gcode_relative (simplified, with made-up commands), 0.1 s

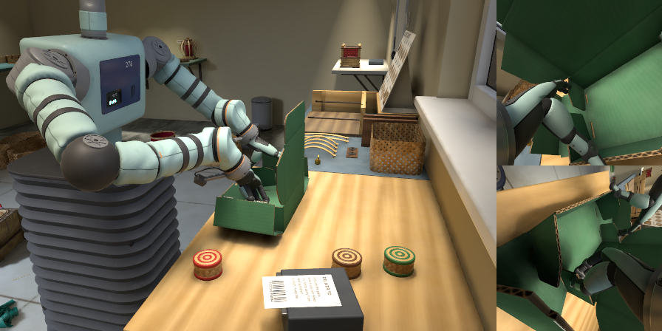R 502 -112 843, 48 -28 -83, 16 96 -23, 0, tips 13 34 104, 17 44 105, 4 43 104. L 470 82 857, 0 0 -100, -97 -26 0, 81, tips 12 32 88, 18 -111 89, 3 -111 91. Base. Camera 702 -930 1279, -25 90 -35, 96 26 -2

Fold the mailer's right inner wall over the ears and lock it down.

T1 M100 (thumb) 0.0 -2.2 0.1
T1 M100 (index) 0.8 1.2 0.0
T1 M100 (middle) 1.0 1.1 0.1
T2 G91 G1 X0.5 Y0.3 Z0.2
T2 M100 (thumb) 0.2 -5.0 3.0
T2 M100 (index) 0.1 4.3 2.1
T2 M100 (middle) 0.0 2.2 1.0
